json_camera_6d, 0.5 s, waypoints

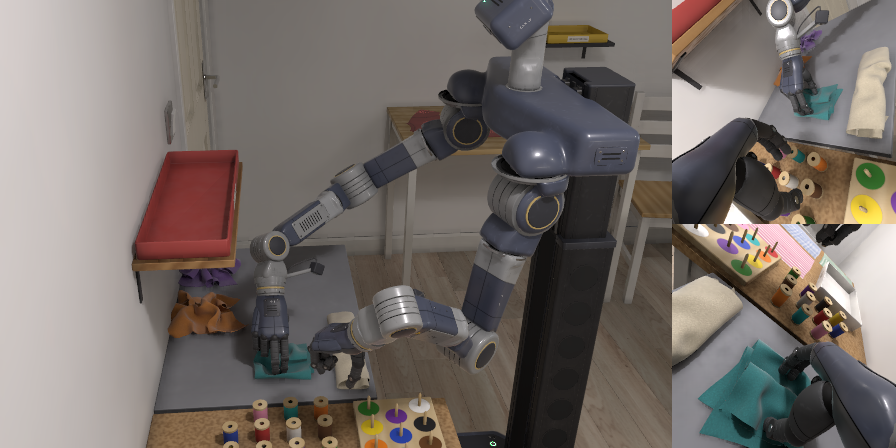R -121 286 1504, -2 89 45, 9 45 -89, 57, tips 15 12 124, 24 84 125, 6 84 125, -10 40 66, -21 39 60. L 2 268 1261, -8 86 50, 76 37 -53, 44, tips 15 -17 124, 24 -77 125, 7 -77 125, -10 -40 66, -21 -39 59. Base. Camera 942, 0 -90 -44
{"right": {"position": [-0.121, 0.286, 1.504], "rotation": [0.995, -0.025, 0.093, 0.094, 0.454, -0.886], "gripper": 0.057, "thumb": [0.015, 0.012, 0.124], "index": [0.024, 0.084, 0.125], "middle": [0.006, 0.084, 0.125], "ring": [-0.010, 0.040, 0.066], "little": [-0.021, 0.039, 0.060]}, "left": {"position": [0.002, 0.268, 1.261], "rotation": [0.642, -0.337, 0.689, 0.762, 0.373, -0.529], "gripper": 0.044, "thumb": [0.015, -0.017, 0.124], "index": [0.024, -0.077, 0.125], "middle": [0.007, -0.077, 0.125], "ring": [-0.010, -0.040, 0.066], "little": [-0.021, -0.039, 0.059]}, "base": [0.000, 0.000, 0.000]}

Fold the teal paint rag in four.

{"right": {"position": [-0.122, 0.287, 1.509], "rotation": [0.995, -0.026, 0.093, 0.095, 0.456, -0.885], "gripper": 0.087, "thumb": [0.016, -0.007, 0.123], "index": [0.024, 0.093, 0.125], "middle": [0.006, 0.099, 0.125], "ring": [-0.010, 0.040, 0.066], "little": [-0.021, 0.039, 0.059]}, "left": {"position": [0.002, 0.268, 1.261], "rotation": [0.642, -0.336, 0.689, 0.762, 0.373, -0.529], "gripper": 0.045, "thumb": [0.015, -0.016, 0.124], "index": [0.024, -0.076, 0.125], "middle": [0.007, -0.076, 0.125], "ring": [-0.010, -0.040, 0.066], "little": [-0.021, -0.039, 0.059]}, "base": [0.000, 0.000, 0.000]}
